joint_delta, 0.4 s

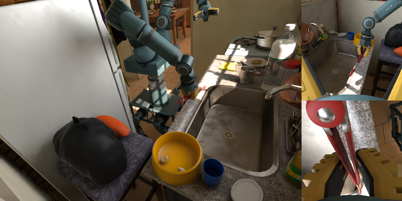R joints 60 40 39 108 136 -43 106, 473 -369 919, 4 24 -97, -98 19 1, 11. L joints 7 8 1 140 89 63 20, 415 55 1209, 32 -95 -7, -94 -31 -14, 87. Torso joints 153. Camera 705 -1010 1405, -49 64 -59, 85 51 -15

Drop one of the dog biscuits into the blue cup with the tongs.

R445417459455438388553499 L499498500500500499503501 T499
